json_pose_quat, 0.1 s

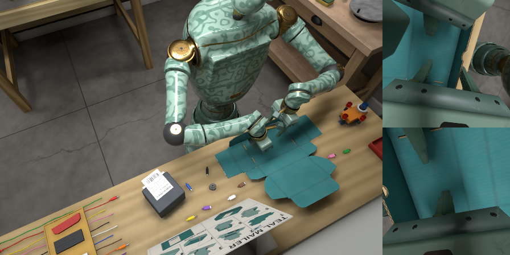R 460 -47 17, 18 30 -94, 98 -6 17, 0. L 406 32 57, -2 -24 -97, -100 1 2, 64. Base. Camera 814 -539 1027, -49 22 -84, 44 90 -2
{"right": {"position": [0.460, -0.047, 0.017], "rotation": [0.046, -0.707, -0.685, -0.171], "gripper": 0.000}, "left": {"position": [0.406, 0.032, 0.057], "rotation": [0.092, 0.700, -0.704, 0.080], "gripper": 0.064}, "base": [0.000, 0.000, 0.000]}

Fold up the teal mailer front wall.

{"right": {"position": [0.460, -0.048, 0.005], "rotation": [0.048, -0.708, -0.685, -0.164]}, "left": {"position": [0.430, 0.036, 0.059], "rotation": [0.096, 0.696, -0.706, 0.089], "gripper": 0.088}}
